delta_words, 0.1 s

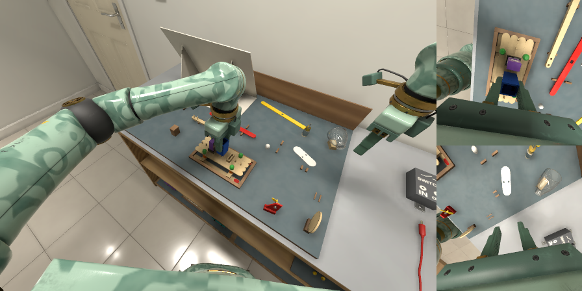R 364 324 257, 0 100 0, 79 0 62, 36. L 14 408 329, -1 100 0, 58 1 82, 31. Base. Camera 513, 0 78 62, 100 0 0

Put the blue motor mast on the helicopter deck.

R tipaway 0 L down 5 close 30
